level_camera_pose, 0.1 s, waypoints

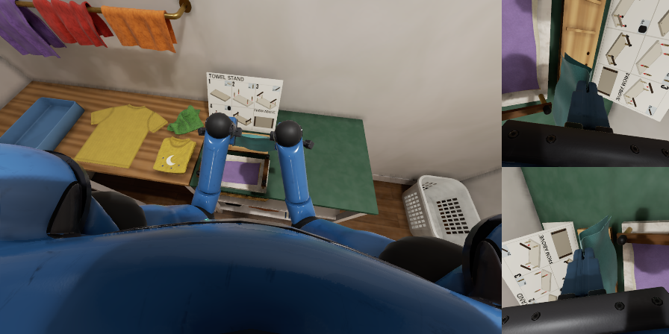R 122 571 405, 8 85 52, -13 53 -84, 2. L -71 571 434, 9 85 52, 13 -53 84, 2. Base. Head 8 64. Camera 824, 0 90 44, 100 0 0
R531643351508585552487553416002 L482643358509585552513447584002 B500500500 E500500

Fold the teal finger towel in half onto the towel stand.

R531643351509585551487552416000 L482643358508585552513448584000 B498538501 E501499
